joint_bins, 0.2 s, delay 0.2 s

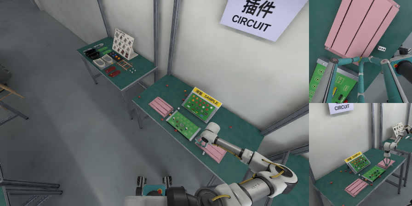R joints 71 78 -96 122 71 -71 -88, 430 -398 790, 0 0 -100, -71 70 0, 1, tips 0 -8 198, 4 5 197, -4 5 197. Torso joints 365. Base. Camera 74 -11 1881, 58 1 -81, 0 -100 -1

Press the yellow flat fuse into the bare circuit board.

144 113 125 125 137 118 138 41 128 128 128 128 127 129 127 127 129 127 128 128 128
